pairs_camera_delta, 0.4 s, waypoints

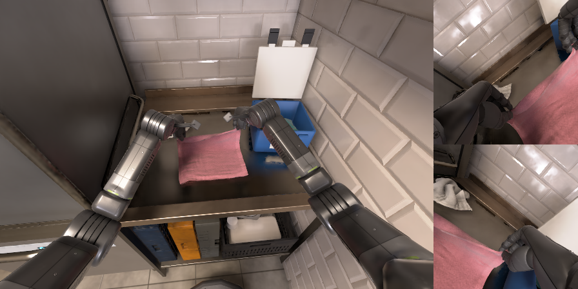R 87 -65 766, -9 57 82, -19 -82 54, 0, tips 15 50 120, 24 55 126, 3 53 125, -13 48 122, -28 50 110. L -138 -33 743, 5 56 83, 0 83 -56, 0, tips 16 -38 125, 22 -53 126, 2 -50 125, -13 -47 121, -28 -49 109. Base. Head -6 46. Camera 1476, 0 -70 -72

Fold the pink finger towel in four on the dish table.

R: position x=+0 y=-1 z=+0 thumb thumb_x=+4 thumb_y=+23 thumb_z=-14 index index_x=-4 index_y=-19 index_z=-9 middle middle_x=+2 middle_y=-10 middle_z=-5 ring ring_x=+0 ring_y=+0 ring_z=+0 little little_x=+0 little_y=+0 little_z=+0 | L: position x=+0 y=+0 z=+0 rotation rx=+0.0 ry=-0.2 rz=+0.1 thumb thumb_x=+5 thumb_y=-39 thumb_z=-21 index index_x=-4 index_y=+23 index_z=-11 middle middle_x=+2 middle_y=+10 middle_z=-5 ring ring_x=+0 ring_y=-1 ring_z=+0 little little_x=+0 little_y=+0 little_z=+0 | base forward=+0 left=+0 turn_left=+0.0 | head pan=+0.1 tilt=+0.0
